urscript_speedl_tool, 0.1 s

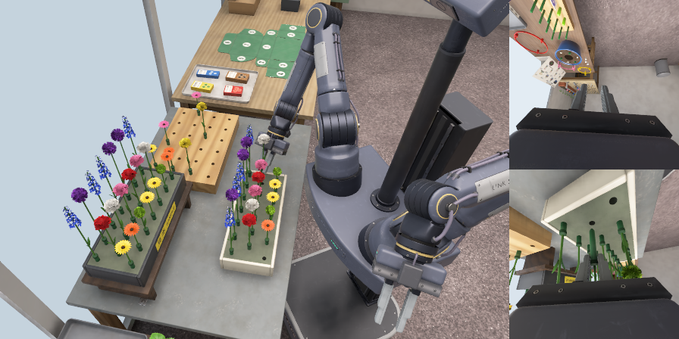R 37 1023 904, -35 74 -57, 85 0 -53, 13. L 246 679 242, -28 69 -66, 92 0 -40, 26. Base. Camera 1914, 1 75 66, 100 -1 0

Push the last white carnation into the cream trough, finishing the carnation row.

speedl(in_tool([0.027, 0.006, 0.021, -0.06, 0.05, 0.05]), a=5) # right
rq_move(225) # right
speedl(in_tool([0.000, 0.000, 0.000, 0.00, 0.00, 0.00]), a=5) # left
rq_move(195) # left
set_base([0.000, 0.000, 0.00])
